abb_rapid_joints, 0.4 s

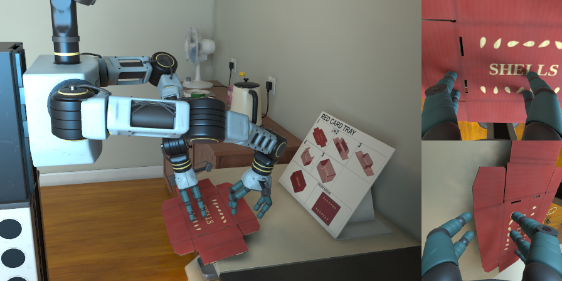R joints 89 13 -119 57 -57 69 37, 524 -68 62, -22 18 -96, -97 2 23, 65, tips 19 -41 131, 19 40 131, -19 40 131, -19 -40 131. L joints 94 22 -128 114 -121 58 15, 397 69 17, 26 0 -97, -1 -100 0, 112, tips 19 66 131, 19 -66 131, -19 -66 131, -19 66 131. Torso joints 672. Base. Camera 121 -1181 658, 24 92 -31, 97 -25 3
T_ROB_R: MoveAbsJ [89.1,12.6,-118.6,57.2,-56.8,69.1,36.9], vmax, fine, tool0;
T_ROB_R: g_MoveTo 64.9;
T_ROB_R: Set_thumb [18.6,-40.7,131.3];
T_ROB_R: Set_index [18.6,40.4,131.0];
T_ROB_R: Set_middle [-18.6,40.4,131.0];
T_ROB_R: Set_ring [-18.6,-40.4,131.0];
T_ROB_L: MoveAbsJ [93.6,21.7,-128.2,114.0,-121.4,57.8,14.8], vmax, fine, tool0;
T_ROB_L: g_MoveTo 111.7;
T_ROB_L: Set_thumb [19.1,66.1,130.9];
T_ROB_L: Set_index [18.6,-66.1,131.0];
T_ROB_L: Set_middle [-18.6,-66.5,131.0];
T_ROB_L: Set_ring [-18.6,65.9,131.0];
Set_torso [672.2];
Set_base [0.0,0.0,0.0];

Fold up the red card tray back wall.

T_ROB_R: MoveAbsJ [85.8,12.1,-119.6,57.0,-57.9,66.8,37.1], vmax, fine, tool0;
T_ROB_R: g_MoveTo 65.3;
T_ROB_R: Set_thumb [18.6,-40.9,131.3];
T_ROB_R: Set_index [18.6,40.8,130.8];
T_ROB_R: Set_middle [-18.6,40.8,130.8];
T_ROB_R: Set_ring [-18.6,-40.8,130.8];
T_ROB_L: MoveAbsJ [92.9,21.8,-128.6,113.6,-122.1,57.5,15.4], vmax, fine, tool0;
T_ROB_L: Set_thumb [18.1,65.1,130.9];
T_ROB_L: Set_middle [-18.6,-55.6,134.6];
T_ROB_L: Set_ring [-18.6,53.7,134.8];
Set_base [-0.1,0.2,0.0];
